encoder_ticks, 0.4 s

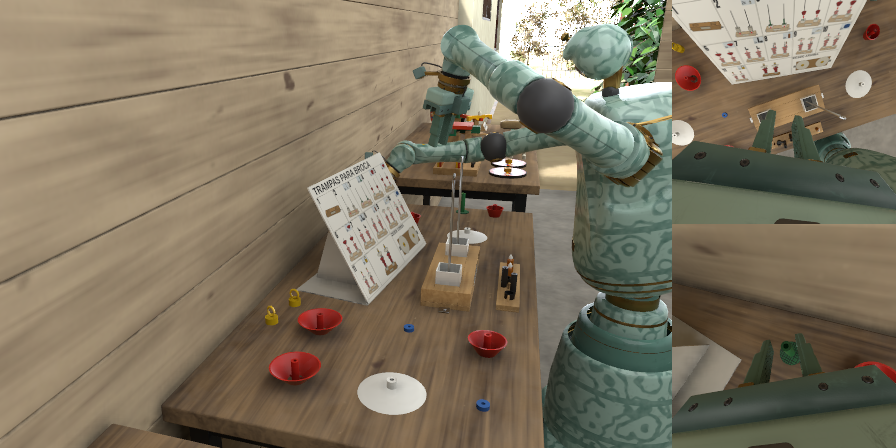R joints 82 19 -64 50 -127 55 -20, 784 -144 823, 58 35 -73, 50 -86 -1, 32. L joints 140 51 -95 106 -105 113 -11, 496 223 1108, 21 -13 -97, -52 -86 0, 24. Torso joints 216. Base. Camera 322 1492 1344, 30 -90 -33, -95 -31 -2
2978,2267,1317,2615,603,2669,1816,32,3641,2632,964,3256,853,3335,1918,24,216,0,0,2048

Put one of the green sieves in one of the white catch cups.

2973,2255,1319,2592,609,2655,1805,32,3641,2632,964,3256,853,3335,1918,24,216,0,0,2048
